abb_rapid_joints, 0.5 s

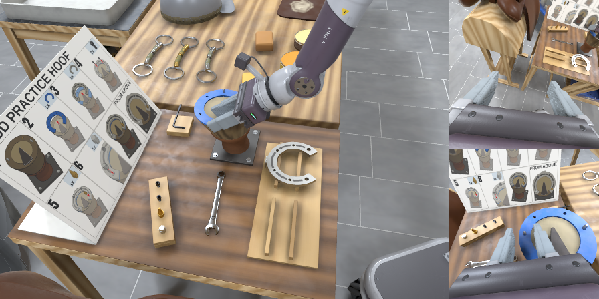R joints 10 66 17 77 -156 37 -10, 648 -348 143, 73 -38 -57, -45 -89 2, 38. L joints 28 -9 53 133 128 46 3, 358 202 297, 69 -28 -67, -37 -93 0, 94. Torso joints 865. Base. Camera 776 242 699, -16 -66 -74, -96 29 -5
T_ROB_R: MoveAbsJ [10.1,66.4,17.3,76.8,-156.3,37.1,-10.4], vmax, fine, tool0;
T_ROB_R: g_MoveTo 37.9;
T_ROB_L: MoveAbsJ [28.0,-8.6,52.6,132.8,127.8,46.2,3.3], vmax, fine, tool0;
T_ROB_L: g_MoveTo 94.0;
Set_torso [864.9];
Set_base [0.0,0.0,0.0];

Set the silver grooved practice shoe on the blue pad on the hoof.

T_ROB_R: MoveAbsJ [7.0,59.0,19.3,84.4,-150.6,39.8,-11.2], vmax, fine, tool0;
T_ROB_L: MoveAbsJ [28.2,-8.5,52.6,132.8,127.6,46.3,3.3], vmax, fine, tool0;
Set_base [0.1,0.1,0.0];
